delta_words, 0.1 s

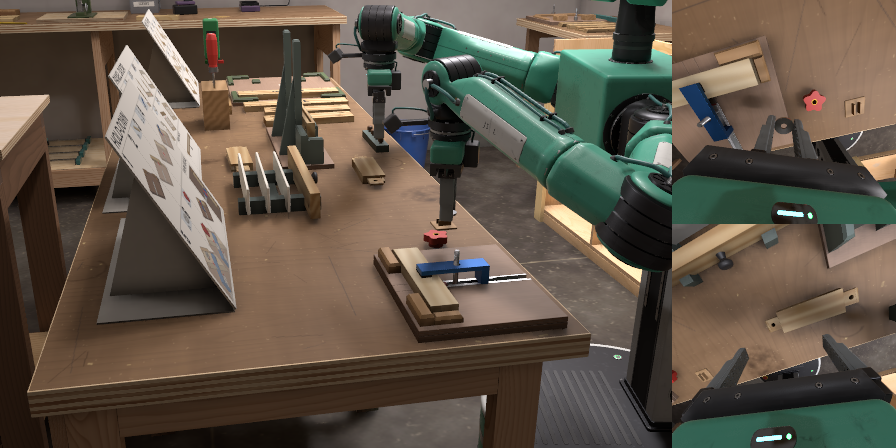R 86 376 1554, 0 100 0, 3 0 100, 110. L 176 415 1141, 1 100 2, 25 -2 97, 26. Base. Camera 503, 0 36 93, 100 1 0

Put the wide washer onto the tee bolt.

R right 0 L left 6 near 56 cw 10 close 9 B500500500
